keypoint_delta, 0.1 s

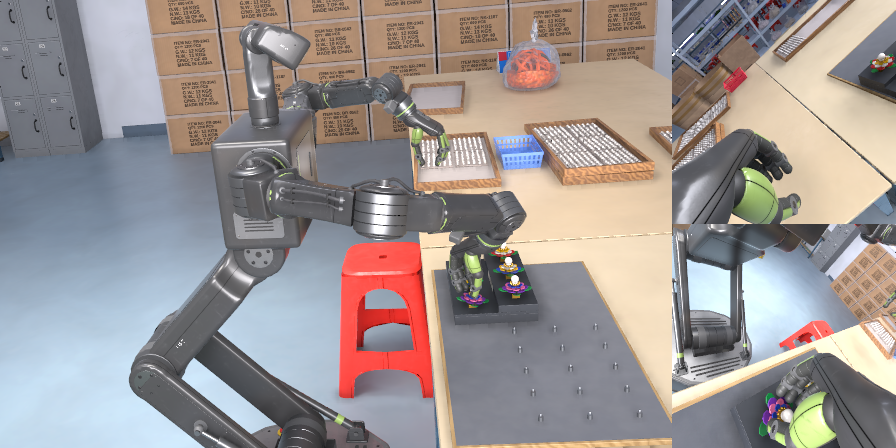R 210 740 1522, 0 100 -1, -48 0 88, 27, tips 15 26 124, 21 68 126, 4 68 125, -13 69 122, -28 69 110. L 195 613 2049, -1 100 0, -98 -1 19, 25, tips 15 -27 125, 21 -66 125, 4 -67 125, -13 -67 122, -28 -69 109. Base. Camera 815, -3 35 94, 100 9 0

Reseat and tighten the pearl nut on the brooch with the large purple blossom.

R500500500503500497498500505t500498500i500501500m500501500r500501500l500503500 L500500500496500501505500499t500500500i500500500m500500500r500500500l500500500 B500500500
